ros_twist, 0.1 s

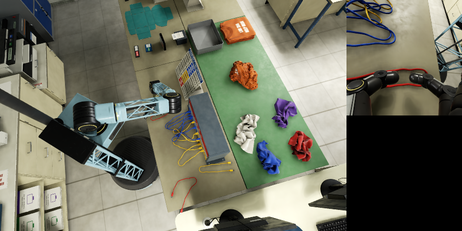R 443 -143 35, -56 -35 -75, -69 70 19, 20, tips 0 -23 158, 30 125 157, 0 21 160, -30 125 157. Camera -26 -639 1659, 30 22 -93, 48 -88 -5

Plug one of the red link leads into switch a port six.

twist: {linear: {x: -0.006, y: -0.002, z: -0.056}, angular: {x: 0.00, y: 0.00, z: 0.00}}
gripper: {position: 0.020}
thumb: {thumb_x: 0.000, thumb_y: 0.000, thumb_z: 0.000}
index: {index_x: 0.000, index_y: 0.000, index_z: 0.000}
middle: {middle_x: 0.000, middle_y: 0.000, middle_z: 0.000}
ring: {ring_x: 0.000, ring_y: 0.000, ring_z: 0.000}
